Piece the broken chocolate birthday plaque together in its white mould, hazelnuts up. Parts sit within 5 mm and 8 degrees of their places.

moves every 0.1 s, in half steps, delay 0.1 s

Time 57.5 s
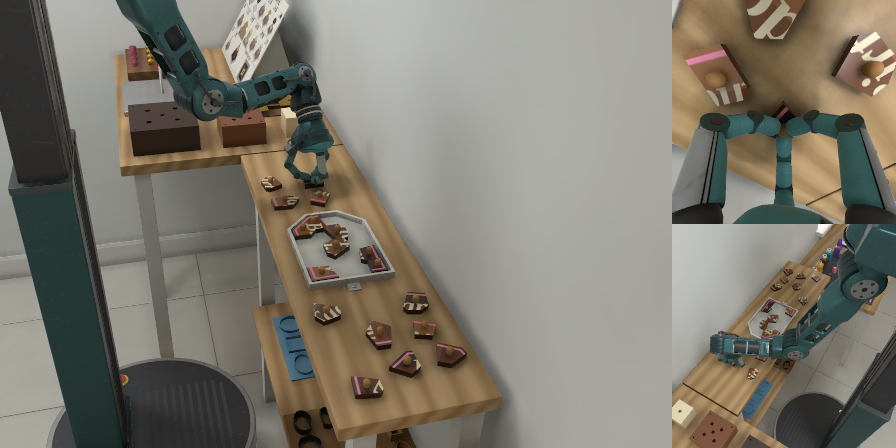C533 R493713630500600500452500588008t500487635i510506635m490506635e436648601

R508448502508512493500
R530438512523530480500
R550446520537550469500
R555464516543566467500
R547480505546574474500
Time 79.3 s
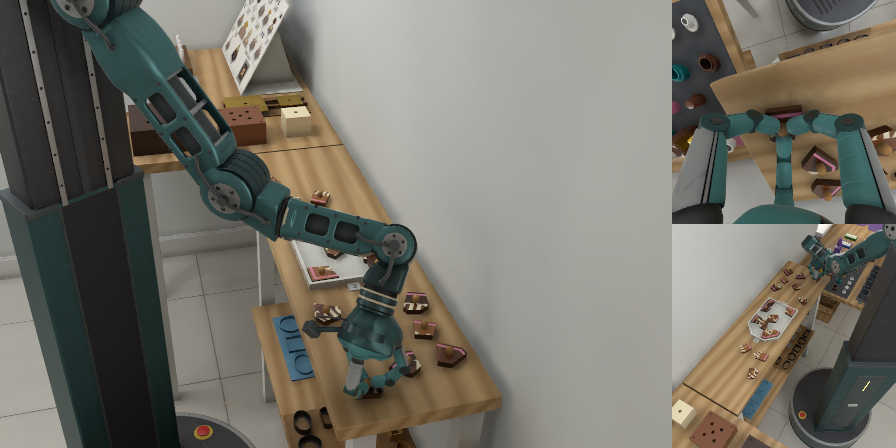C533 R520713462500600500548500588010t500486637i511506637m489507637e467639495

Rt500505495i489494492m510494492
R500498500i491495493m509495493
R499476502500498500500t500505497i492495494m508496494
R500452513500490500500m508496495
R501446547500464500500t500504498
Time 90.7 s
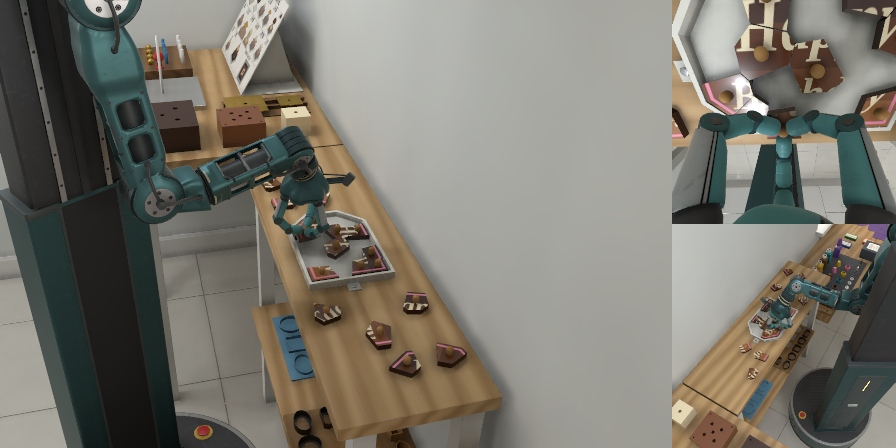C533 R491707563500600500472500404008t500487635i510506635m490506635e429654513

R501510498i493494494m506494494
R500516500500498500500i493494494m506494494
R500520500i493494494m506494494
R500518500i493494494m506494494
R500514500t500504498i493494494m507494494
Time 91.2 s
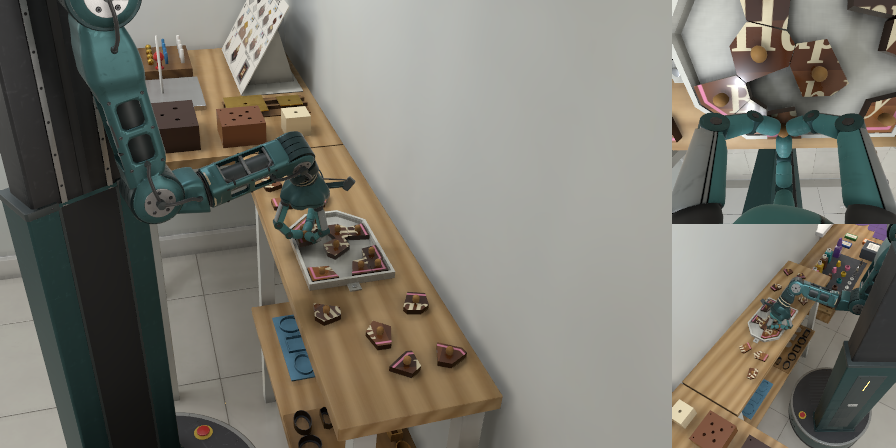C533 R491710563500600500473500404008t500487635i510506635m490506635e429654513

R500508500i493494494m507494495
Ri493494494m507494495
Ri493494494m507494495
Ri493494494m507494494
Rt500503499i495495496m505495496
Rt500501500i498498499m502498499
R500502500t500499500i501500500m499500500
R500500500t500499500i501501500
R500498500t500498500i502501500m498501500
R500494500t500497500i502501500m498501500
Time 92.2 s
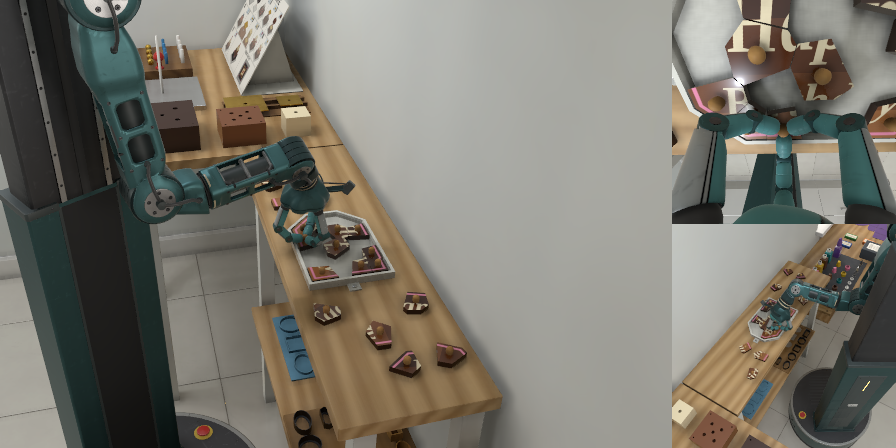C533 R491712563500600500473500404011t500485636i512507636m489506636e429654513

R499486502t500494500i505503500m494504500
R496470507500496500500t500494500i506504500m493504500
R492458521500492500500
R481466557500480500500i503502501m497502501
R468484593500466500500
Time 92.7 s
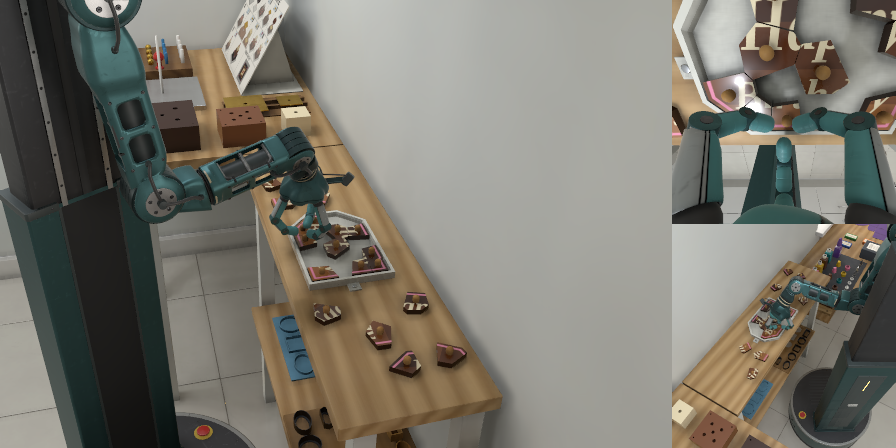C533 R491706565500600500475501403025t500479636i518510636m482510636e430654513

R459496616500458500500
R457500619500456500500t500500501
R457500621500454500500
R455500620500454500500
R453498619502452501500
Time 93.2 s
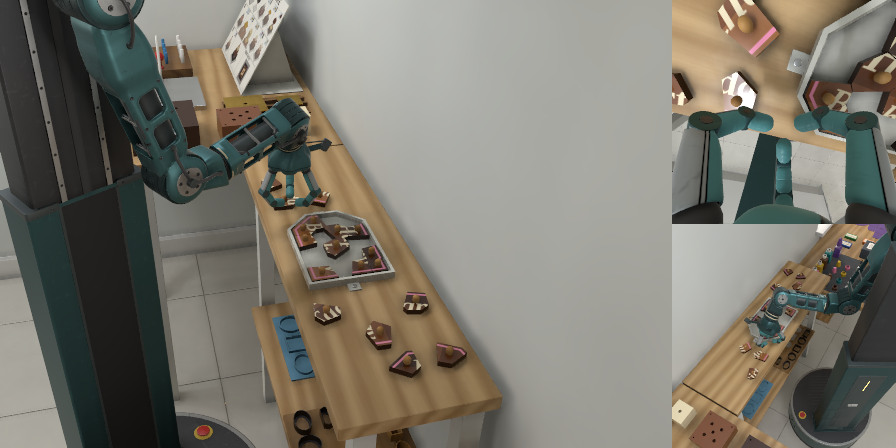C533 R481704592501600499510499401027t500478637i519511637m481511637e438650526

R455498616502452501500
R459500607502456501500
R465502594502462501500
R475510566502472501500
R486518538502484501500
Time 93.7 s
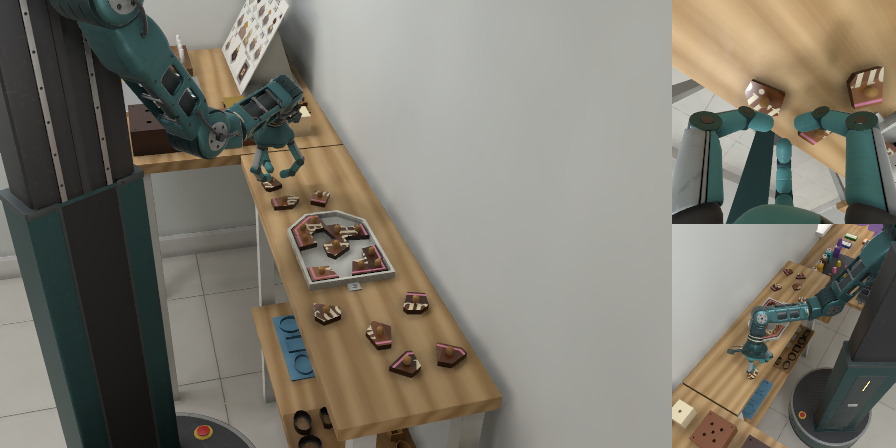C533 R470705620501600499548499412027t500478637i519511637m481511637e445640549

R493518514
R500508504502498501500
R500502500
R501502498
hold
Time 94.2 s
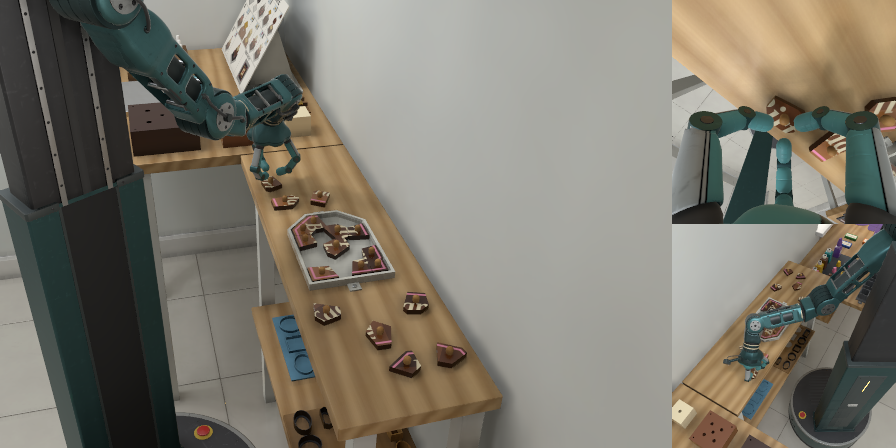C533 R468707626500600500555500416027t500478637i519511637m481511637e446636554

hold
R500500500
hold
Rt500503500i498499500m503499500
R501510498t500509500i493496500m507496500
R503520499t500502499i498499499m502499499
R503524499t500505496i492495495m508496495
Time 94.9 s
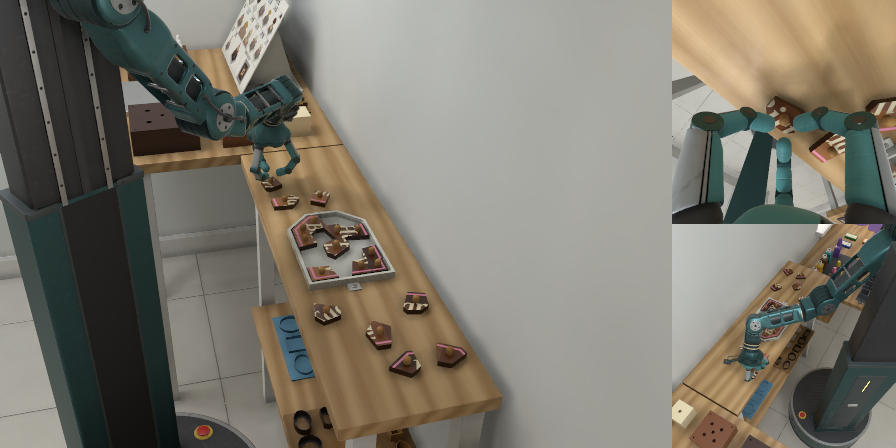C533 R468708626500600500554500416022t500481637i517510637m483510637e447636554

R502520501t500502500i497498500m503498500
R500514500i497498501
R500508500t500502502i498499502m502499502
Rt500500499i499499499m502499499
Rt500503497i494497496m506496495
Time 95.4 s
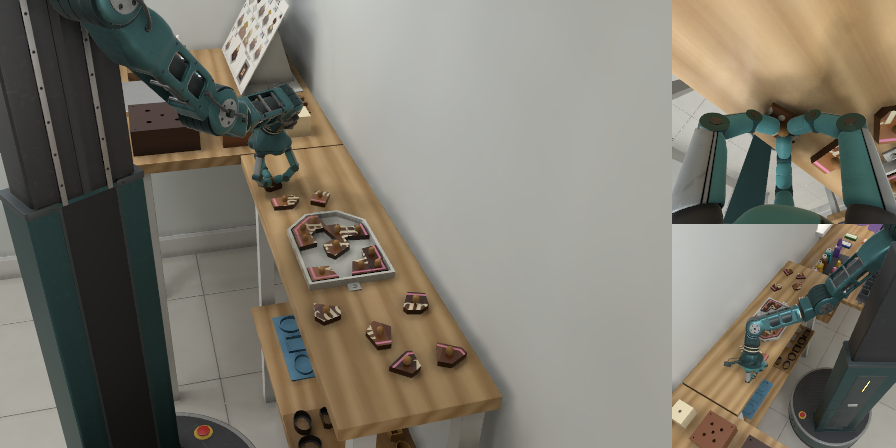C533 R469713626500600500554500416011t500486636i512507636m488507636e448634556

Rt500506495i491495493m510495492
R500496500
R502474496m508496494
R506452487i493496495
R525446454
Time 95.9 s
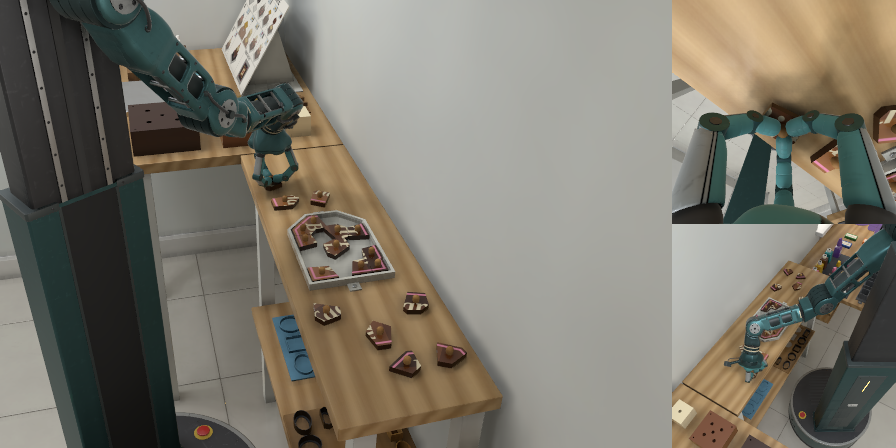C533 R469711625500600500554500416008t500487635i510506635m490506635e447635555

R544456419m508495494
R558476395i491495494m509495493
R562492386498498499500
R564500382i492495494
R563500384
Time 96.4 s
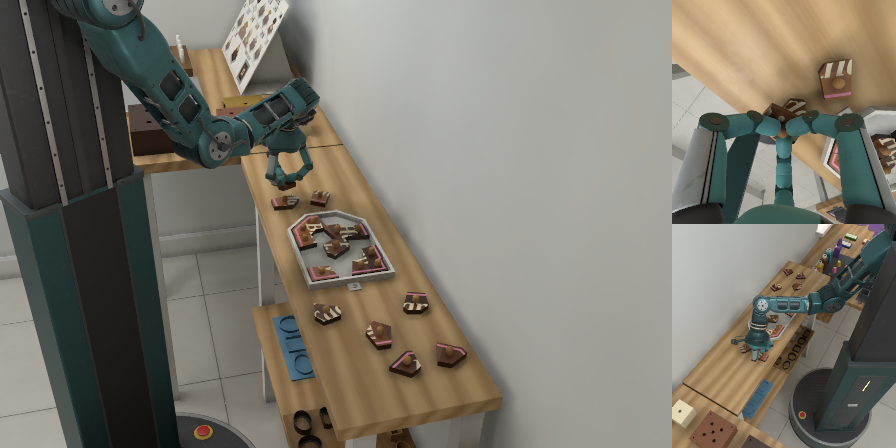C533 R479702606500600501555500416008t500487635i510506635m490506635e447644540

R564500387499498502500
R562502386
R558504395
R550508406
R535518437
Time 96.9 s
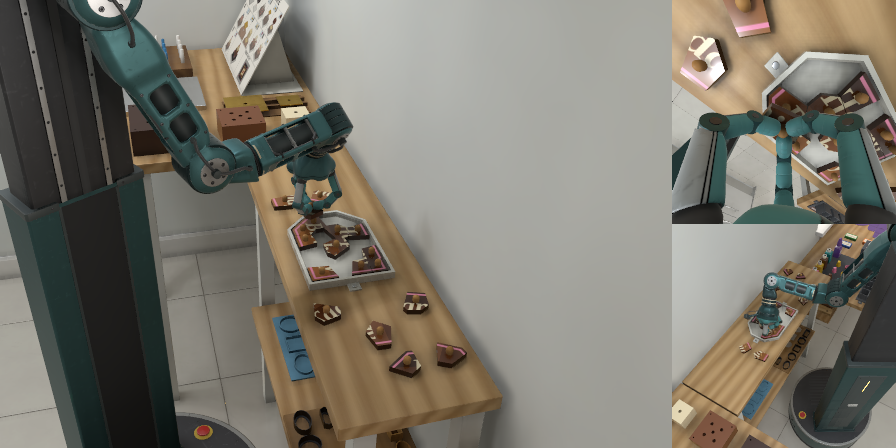C533 R495703577500600501556501417008t500487635i510506635m490506635e449647526

R520524463
R509520486
R504510497
hold
hold
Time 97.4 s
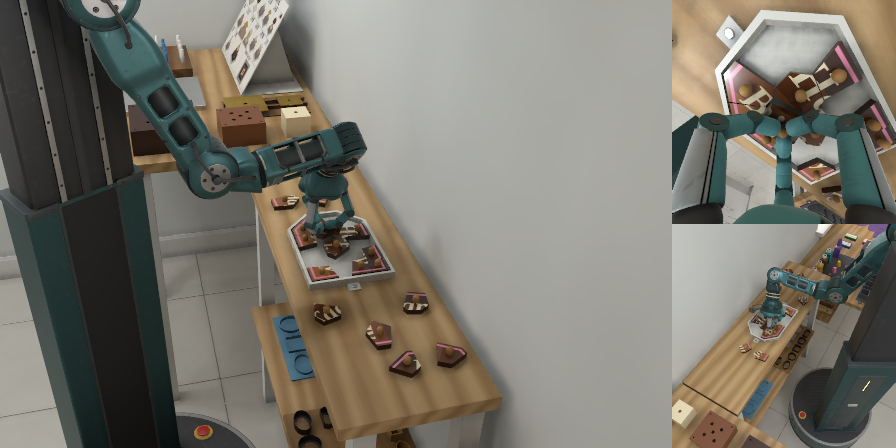C533 R500707568500600500556501417008t500487635i510506635m490506635e451647523

hold
R502506501
R502510501498502499500
R503516499
R500520500500502500500
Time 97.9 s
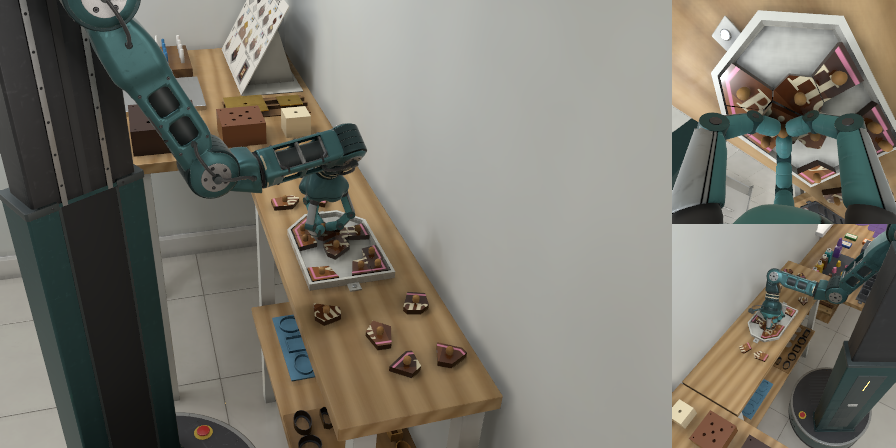C533 R501708568500600500555500417008t500487635i510506635m490506635e452647523

R500520500
R500514500
R500508500
hold
hold
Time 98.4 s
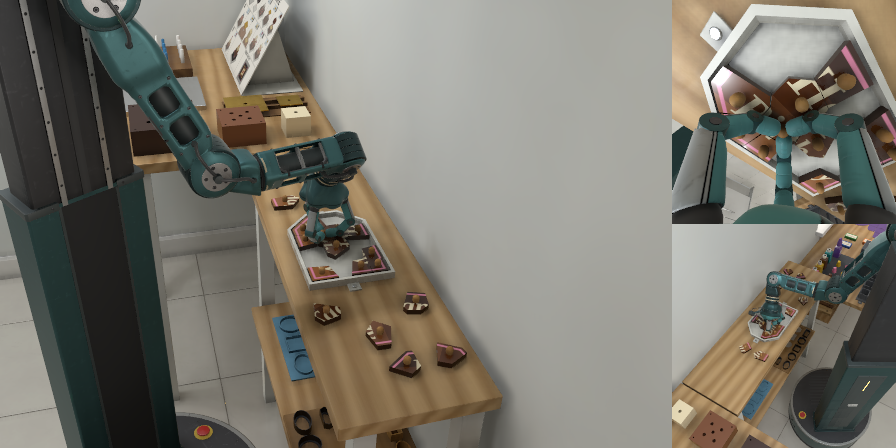C533 R501712568500600500555500416008t500487635i510506635m490506635e452647524

Rt500504497i494497496m507495494
R500502500t500501499i498499499m503498498
R500500500t500499500i501500500m499500500
R500496500t500499500m499501500
R498492499t500498500i502501500m498501500
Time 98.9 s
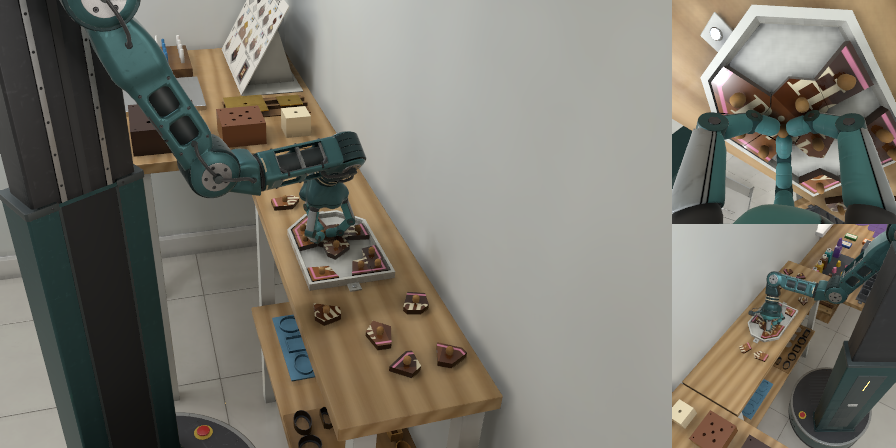C533 R501712568500600500555500416010t500485635i511506635m489507635e452647524

R500486500t500498500i502501500m498501500
R495470506t500494501i506504500m494503500
R488456521500504500500i507504501m494504501
R465466554500510500500
R445486589500514500500t500498501
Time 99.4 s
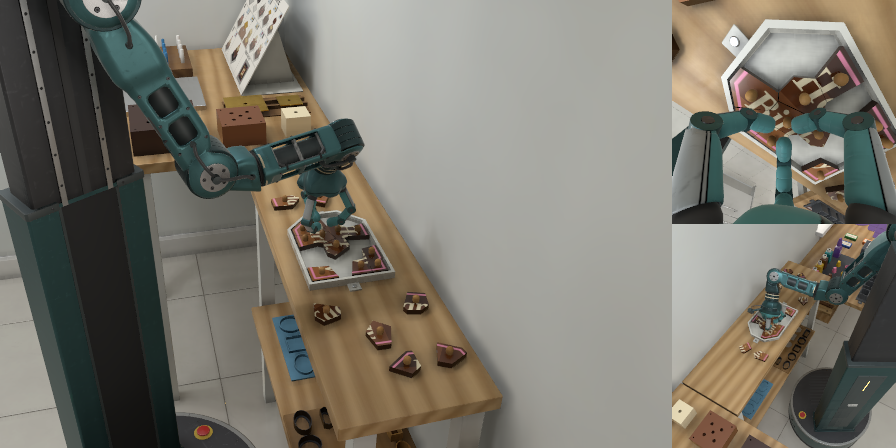C533 R499705571500600500553500415023t500479636i517510636m483510636e451647524

R431498611500518500500
R431500613500518500500
R435500606500518500500
R445502591502516501500
R460510563503512499500
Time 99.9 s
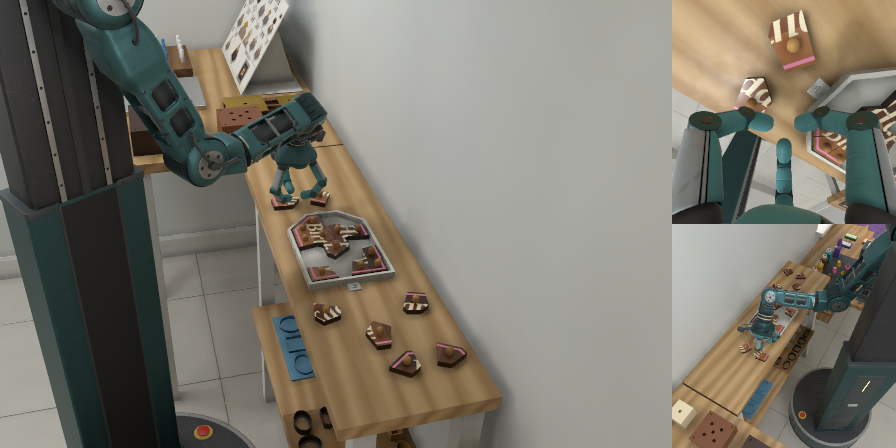C533 R483704597500600499540499408027t500478637i519511636m481511636e445647532

R475520537
R489518517
R496508507502500501500
R500502500
R501502498
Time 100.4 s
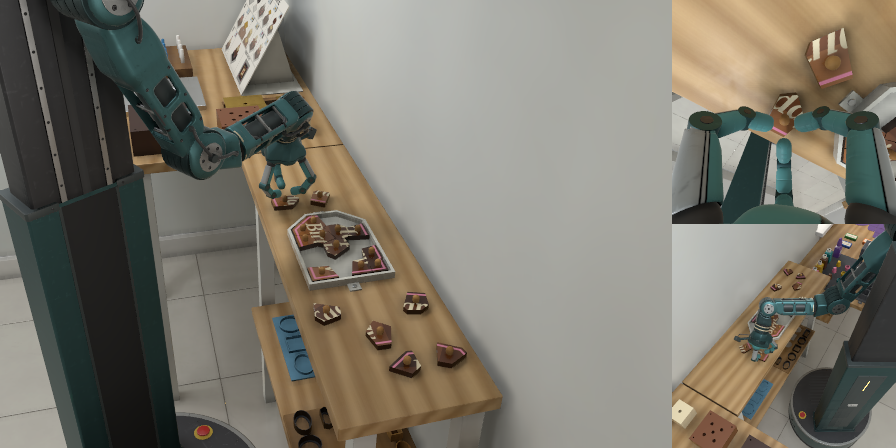C533 R478708605500600500536500407027t500478637i519511636m481511636e443646537

hold
hold
hold
R501510498t500506500i496497501m504498501
R501520498i491495501m509495501
R501524498t500506500i494496500m506497500
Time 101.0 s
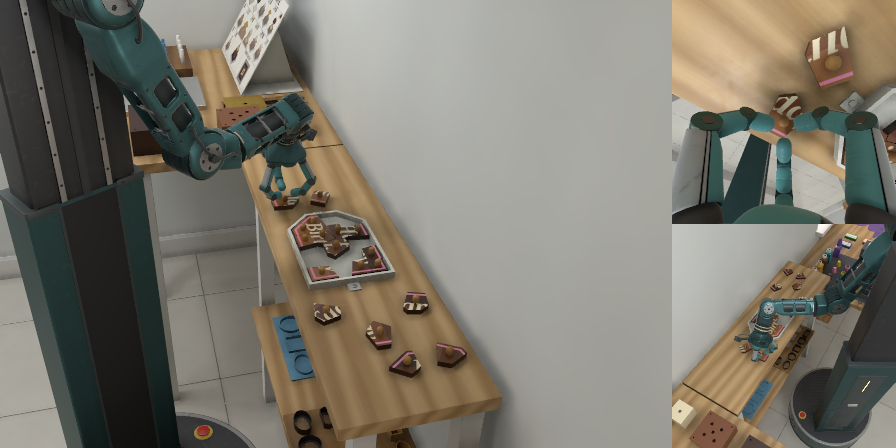C533 R478709604500600500536500407023t500481637i517510637m483510637e443646536

R502520501t500504499i495497499m505497499
R502514501t500504499i497498499m503498499
R500508500t500504500m502499500
Rt500501498i496498497m504498497
Rt500503497i492496494m508495494
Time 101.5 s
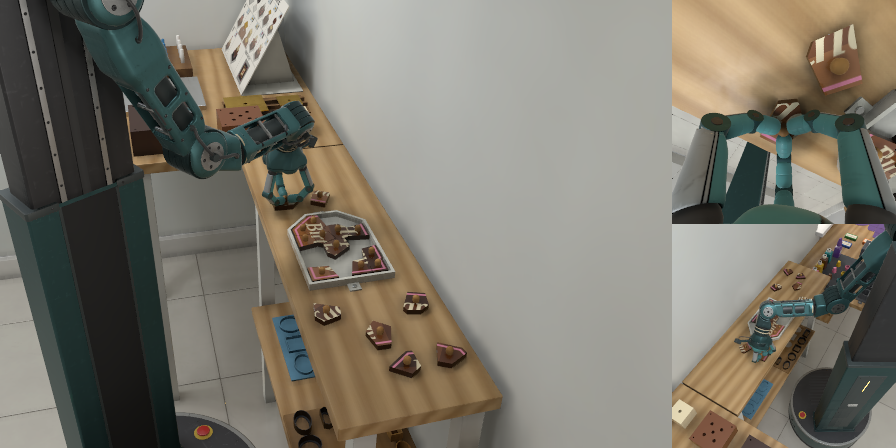C533 R478713605500600500536500407010t500487636i511506637m488507637e444646537

Rt500505495i490494492m511494491
R500498500t500503498i494497496m506496496
R499478497
R503456488
R515446456
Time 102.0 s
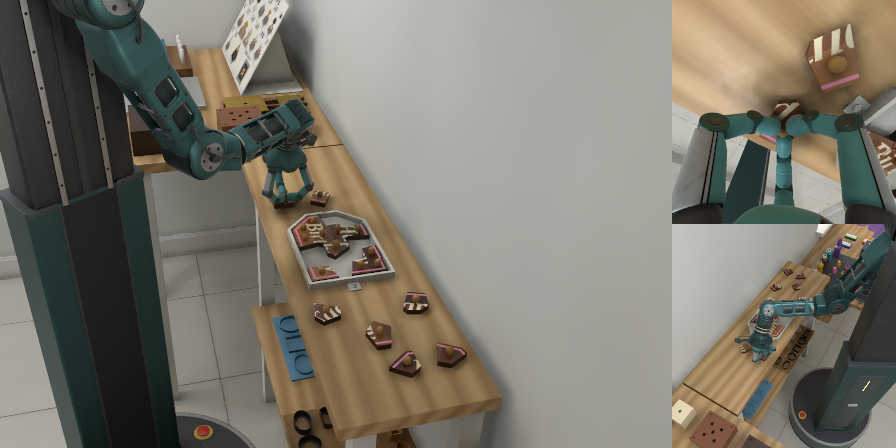C533 R478710604500600500536500407009t500486635i510506635m489506636e444646537

R530454421500502500500
R538474394i494496496m507496495
R541490384t500504498i493496495
R543498381t500505497i492495494m509495493
R543500381498502499500m509495494
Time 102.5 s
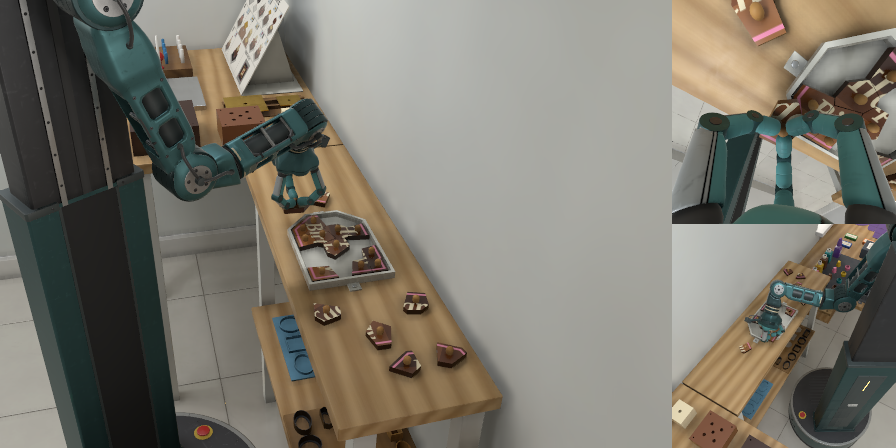C533 R486702581500600501535501406008t500486635i510506635m489506636e441650525

R544500381
R543502383
R538504394m508495494
R533510409
R524518436
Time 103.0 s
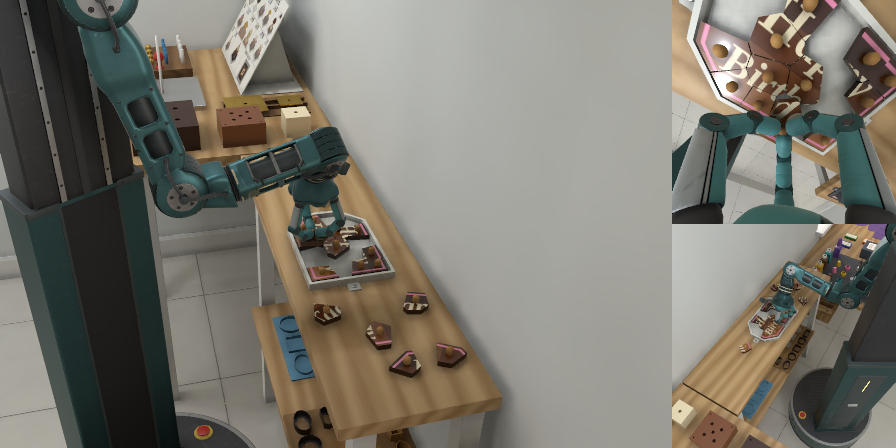C533 R497703553500600501534501406008t500486635i510506635m490506636e440652515

R515524465
R505518485t500502499i496497497m504497497
R502510496
hold
hold
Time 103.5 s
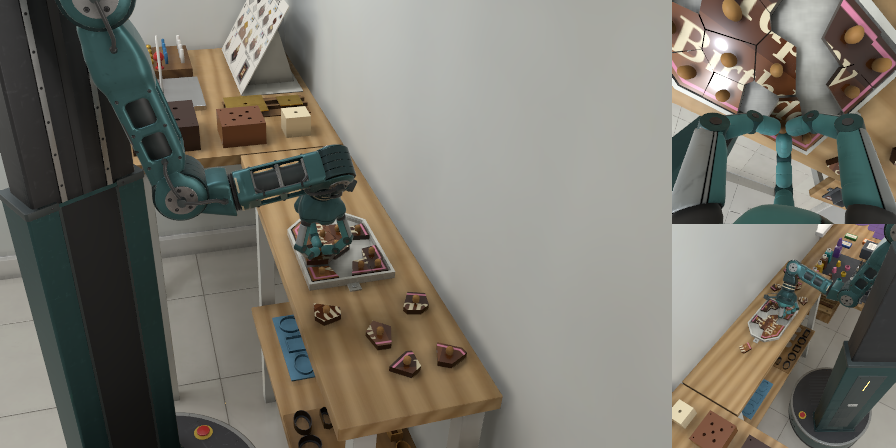C533 R499707546500600500535500406008t500486635i510506635m490506636e441652513

hold
R501504498500496500500
R501508498500490500500
R501512498
R501512498
R500512500
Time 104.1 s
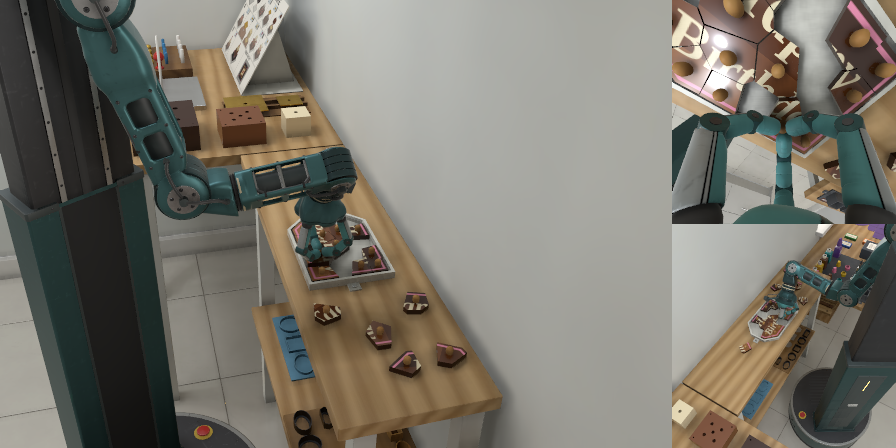C533 R499708546500600500539500408008t500486635i510506635m490506636e442651513

R500510500
R500506500
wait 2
Rt500501500i498499499m502498499
R500502500t500500501i499500500m501500500
R498500499t500499500i501501500m499501500
R498498499t500498500i502501500m498501500
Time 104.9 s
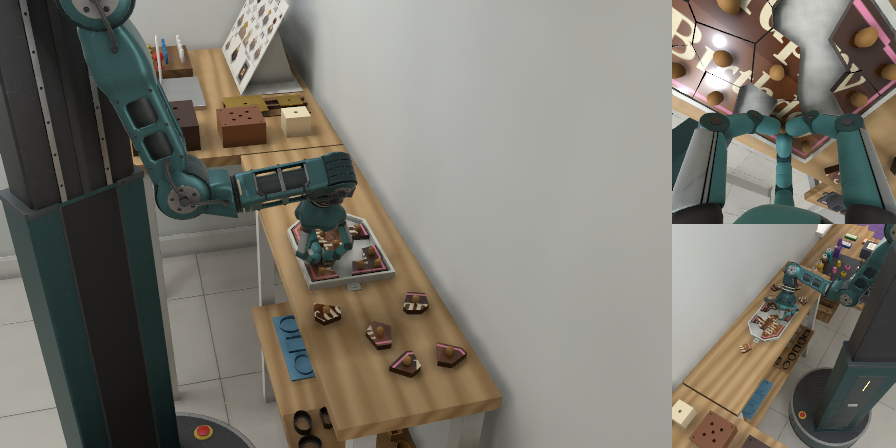C533 R500710546500600500539500408008t500486636i510506636m490506636e442651513

R500494500t500497500i503502500m497502500
R503486499t500495500i505503500m495503500
R507474490500506500500t500493500i507504500m493504500
R516466472500516500500i506504501m494504501
R535474437500536500500
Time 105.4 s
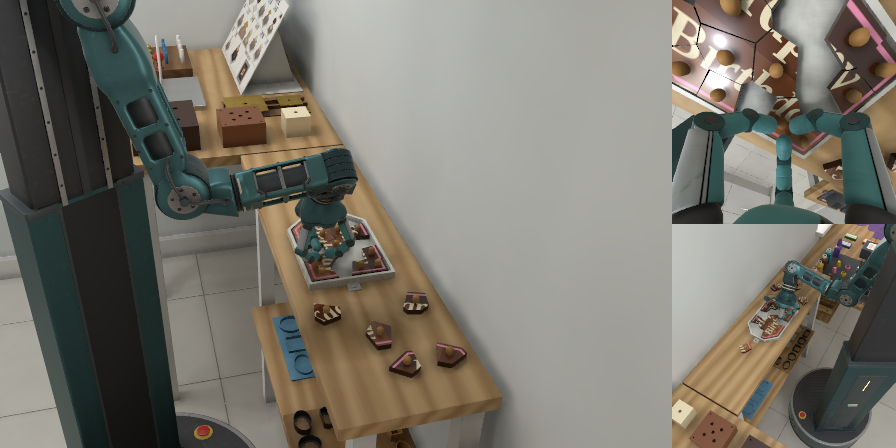C533 R500708545500600500537500407019t500481636i515509636m485509635e442651513

R555490405500554500500t500499501
R567498386500562500500
R567500381500562500500
R565500380498562499500
R561500383498560499500
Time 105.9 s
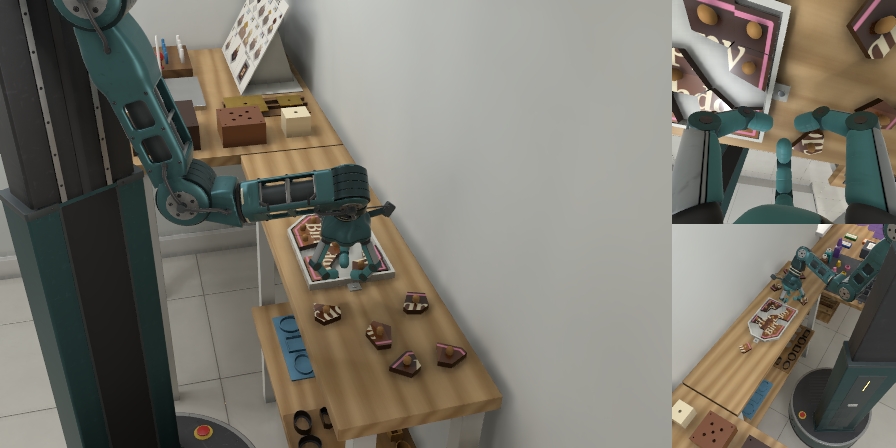C533 R513704522500600501495501400027t500477637i519511636m481511636e446650507

R556500389498554499500
R549502399498548499500
R533512427498534499500
R519520456498520499500
R507518481498510499500
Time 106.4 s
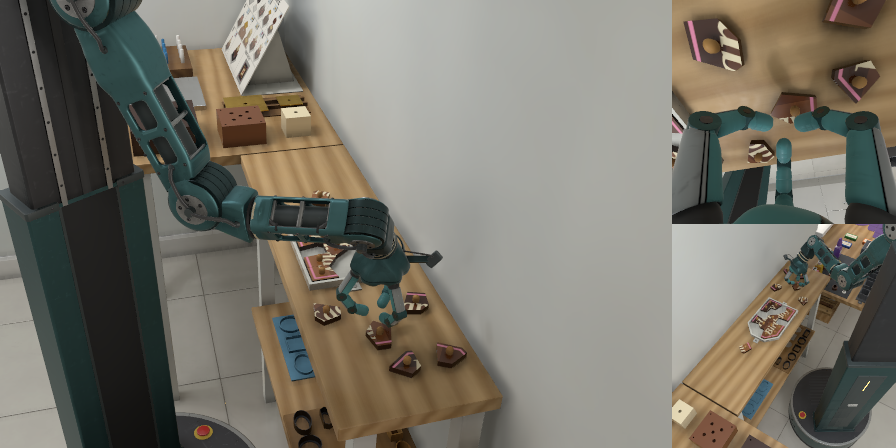C533 R526705496500600500452500412027t500477637i519511636m481511636e454647498

R503508495
R500502500
hold
R500502500
hold
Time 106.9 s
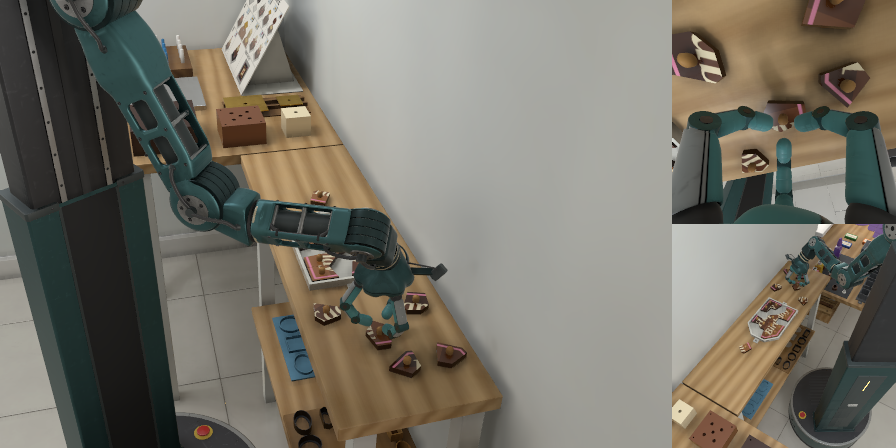C533 R527708493500600500448500415027t500477637i519511636m481511636e455647498

hold
hold
R500508500t500504500i498499500m502499500
R500518500t500506500i493496500m507496500
R500524500i491495500m509495500
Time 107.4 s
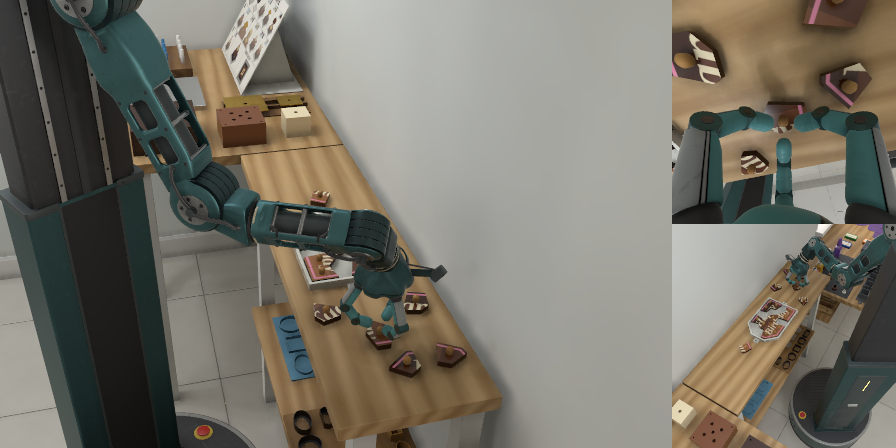C533 R527709493500600500448500415025t500479637i518511637m482510636e455647498

R500522500t500505500i496497500m504497500
R500516500t500504500i496498500m504498500
R502508501t500504500
Rt500501498i497499498m503499498
Rt500504496i493496494m507496494
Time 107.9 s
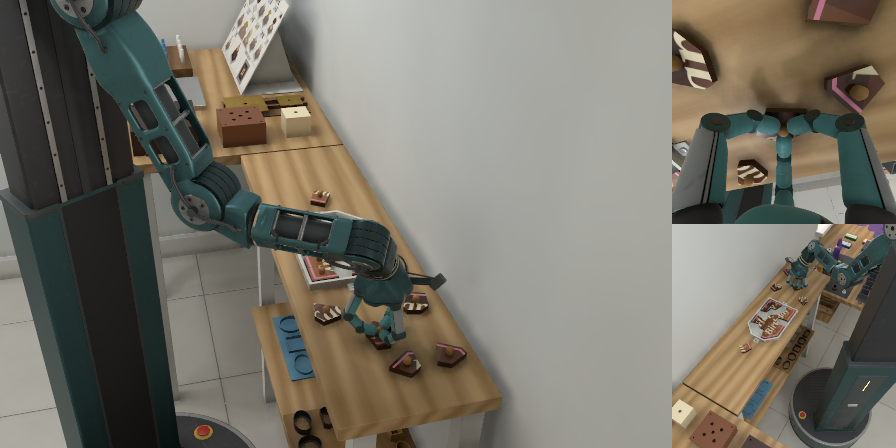C533 R527713494500600500448500415010t500486637i511507637m489507637e455646497

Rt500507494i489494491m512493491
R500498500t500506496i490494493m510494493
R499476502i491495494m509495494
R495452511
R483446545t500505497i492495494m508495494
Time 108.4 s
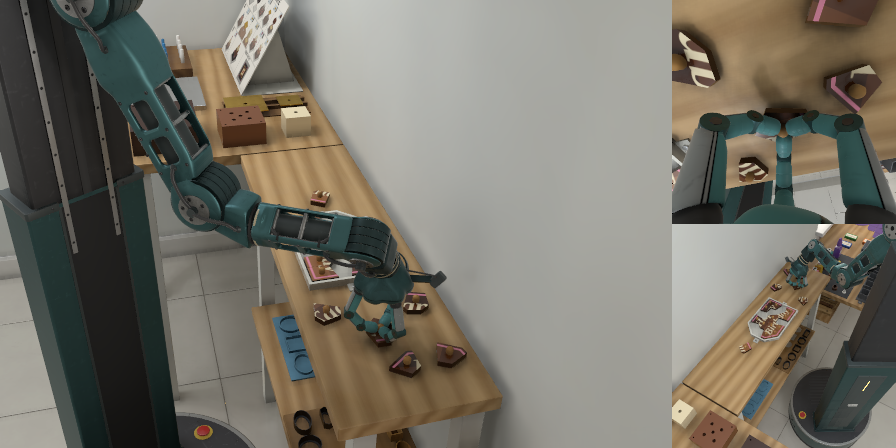C533 R527710494500600500448500415008t500487635i510506635m490506635e455646498

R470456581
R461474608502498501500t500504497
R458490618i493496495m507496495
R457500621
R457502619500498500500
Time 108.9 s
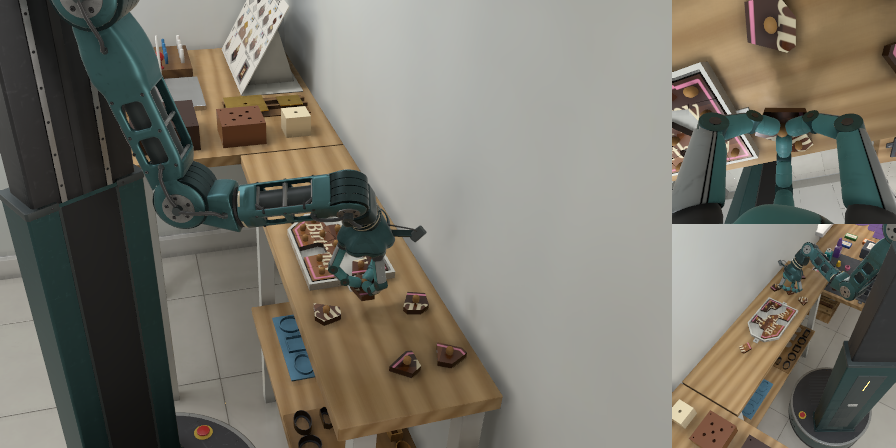C533 R519702517500600500449500414008t500486635i510506635m490506635e445651505

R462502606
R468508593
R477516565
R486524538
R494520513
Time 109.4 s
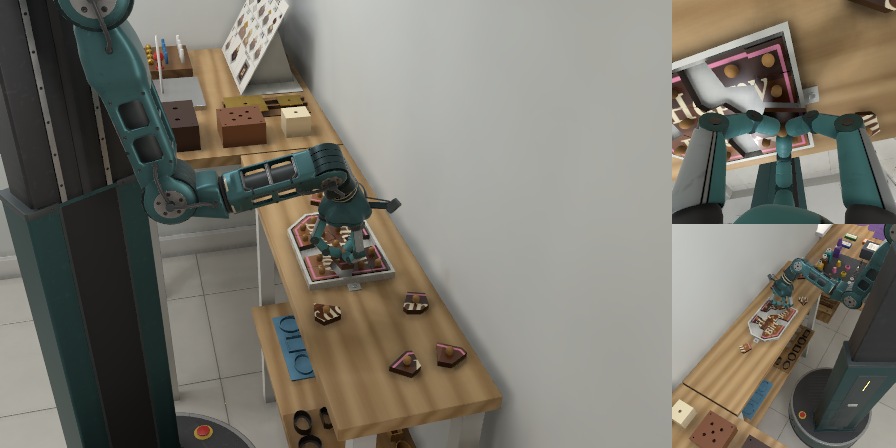C533 R511705540500600499450499414008t500486635i510506635m490506635e437652511

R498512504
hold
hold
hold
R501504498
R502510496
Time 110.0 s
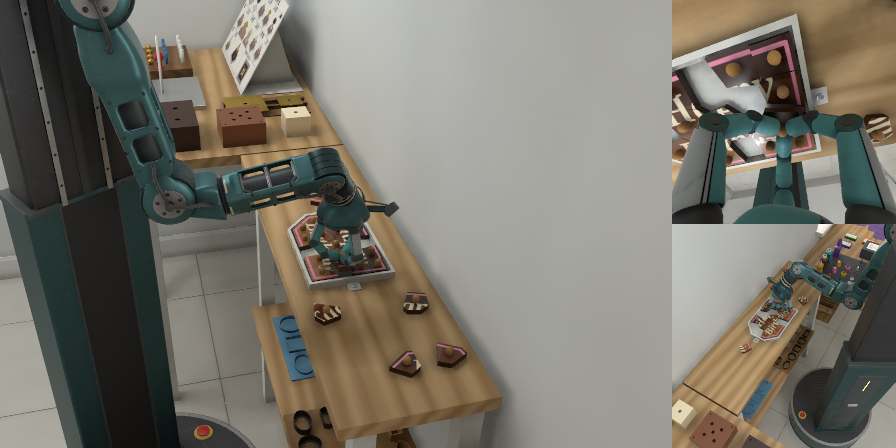C533 R510707541500600500450500414008t500486635i510506635m490506635e437653511

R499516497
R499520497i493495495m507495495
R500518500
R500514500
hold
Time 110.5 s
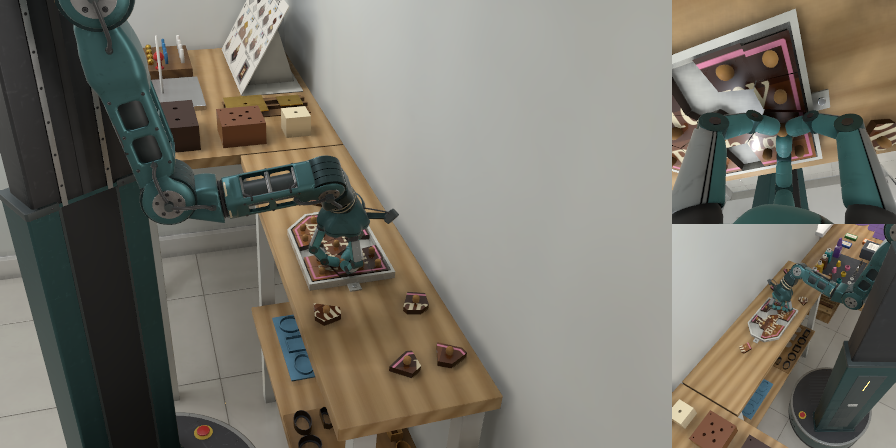C533 R510711540500600500450500414008t500486635i510506635m490506635e437653511

R500504500i493495495m507495495
Ri494495495m507495495
Ri494495495m507495495
Rt500504498i495496496m505496496
Rt500501500i498499499m502499499
Rt500499500i501500500m499500500
Rt500499500i501501500m499501500
R500498500t500498500i502501500m498501500
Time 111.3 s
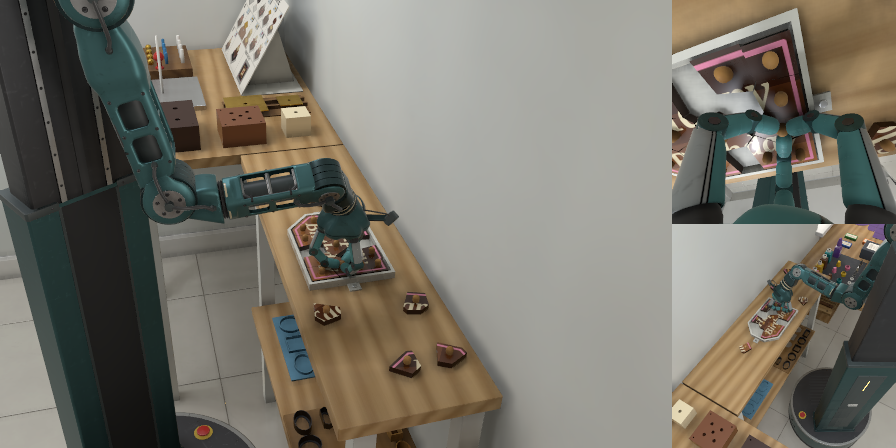C533 R510712540500600500450500414010t500485636i511506636m489506636e437653511

R500494500t500497500i502501500m498501500
R501486498t500494500i506504500m493504500
R503468490t500494500i507504500m493504500
R509456478t500497501i506503501
R526466442500502500500m497502501
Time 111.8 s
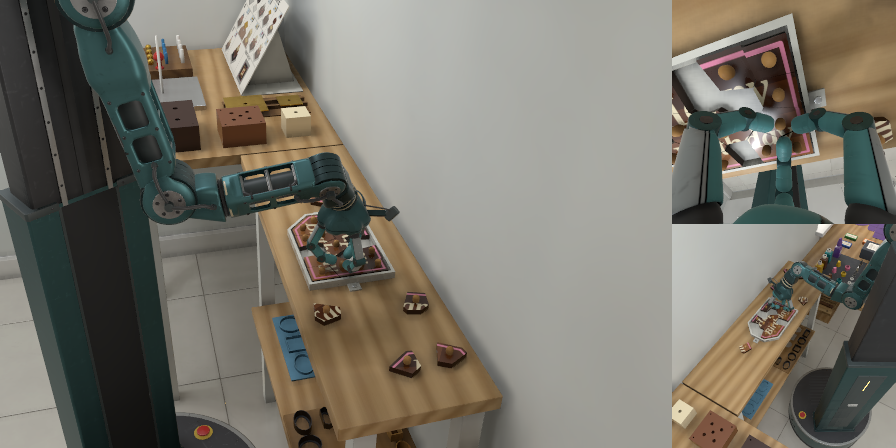C533 R511707539500600500450500414024t500478636i517510636m483510636e437653511

R543486403500504500500
R552498380
R553500377500504500500
R553500377500506500500
R551500376
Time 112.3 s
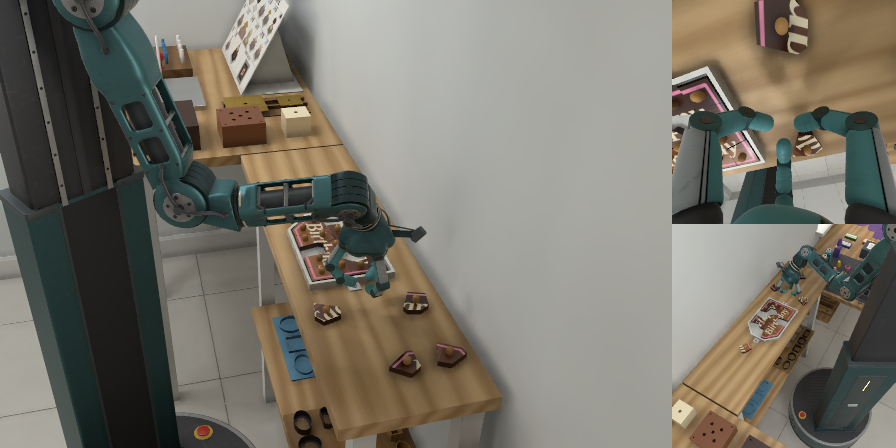C533 R522704514500600501447501415027t500478637i519511636m481511636e445651506

R551498378497504501500
R551500378497504501500
R546500387500504500500
R542502400500504500500
R530510430498504499500
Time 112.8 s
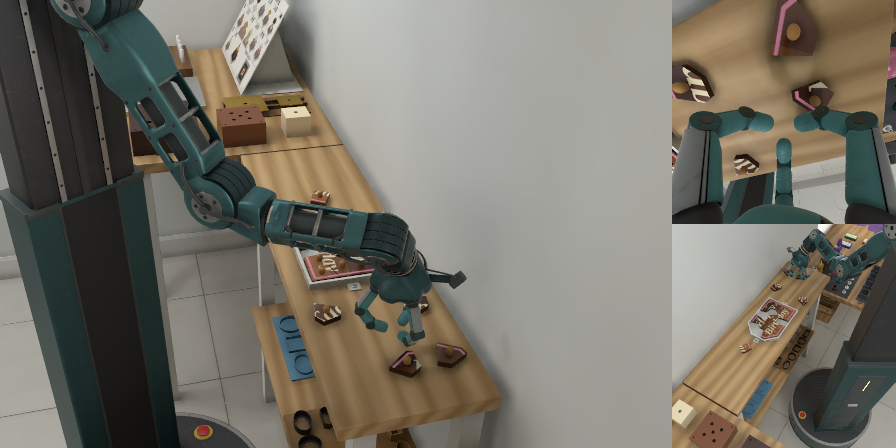C533 R534705483500600501444501417027t500478637i519511636m481511636e461642493

R518518458
R506518483
R503508495
hold
R500502500
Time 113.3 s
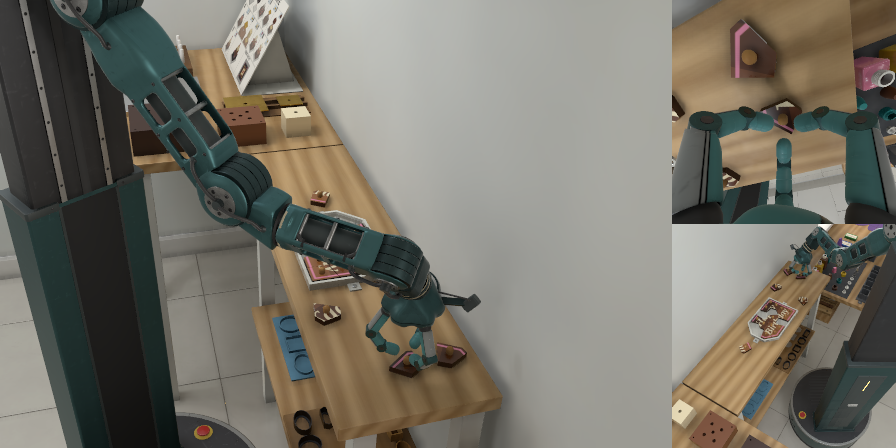C533 R537708475500600500443500418027t500478637i519511636m481511636e468637487

hold
hold
hold
R499510502t500506500i495497500m505497500
R499518502i491495500m509495500
R502522501t500506500i496497500m504497500
